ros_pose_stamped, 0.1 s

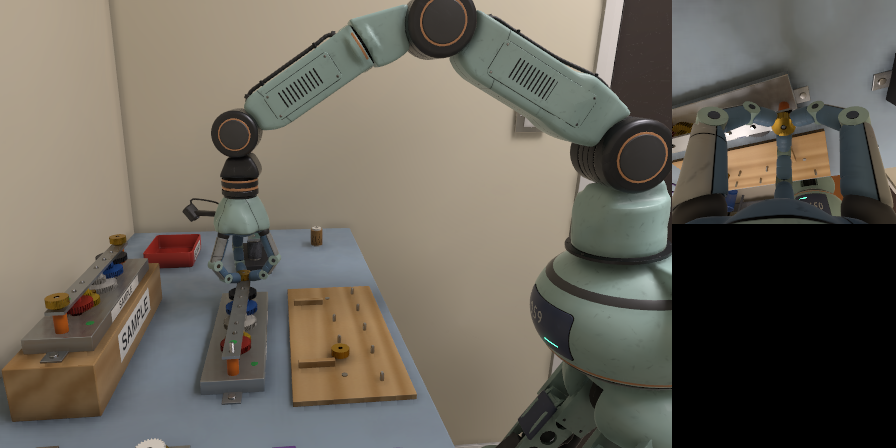R 604 -16 901, 0 1 -100, -70 -71 -1, 17, tips 0 -17 132, 14 7 131, -14 8 132. Base. Camera 507 792 1236, -7 -96 -28, -100 7 1
pose: {position: {x: 0.6043, y: -0.0163, z: 0.9011}, orientation: {x: -0.926, y: 0.378, z: -0.001, w: 0.003}}
gripper: {position: 0.0169}
thumb: {thumb_x: 0.0000, thumb_y: -0.0169, thumb_z: 0.1316}
index: {index_x: 0.0145, index_y: 0.0075, index_z: 0.1312}
middle: {middle_x: -0.0139, middle_y: 0.0082, middle_z: 0.1318}
base: {forward: 0.0000, left: 0.0000, turn_left: 0.000}

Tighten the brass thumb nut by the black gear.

pose: {position: {x: 0.6043, y: -0.0163, z: 0.9031}, orientation: {x: -0.924, y: 0.381, z: -0.001, w: 0.003}}
gripper: {position: 0.0028}
thumb: {thumb_x: 0.0000, thumb_y: -0.0129, thumb_z: 0.1296}
index: {index_x: 0.0085, index_y: 0.0055, index_z: 0.1282}
middle: {middle_x: -0.0092, middle_y: 0.0037, middle_z: 0.1288}
